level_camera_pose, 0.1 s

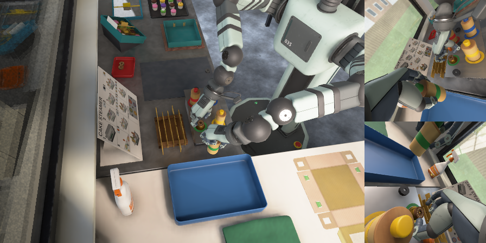R 101 817 563, -1 100 1, -74 0 -67, 23, tips 14 15 90, 14 64 92, 6 37 62, -8 33 55. L 132 727 420, 0 100 0, 87 0 -49, 28, tips 12 -18 104, 20 -60 105, 5 -59 105, -9 -36 47. Base. Camera 929, 3 82 57, 100 -4 0
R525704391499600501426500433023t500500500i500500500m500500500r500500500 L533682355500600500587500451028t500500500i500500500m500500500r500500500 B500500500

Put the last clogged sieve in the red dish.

R525707391500600501426500433016t500504500i500496500 L533682355500600499587500451014t503474491i498514496m500511496r500501500
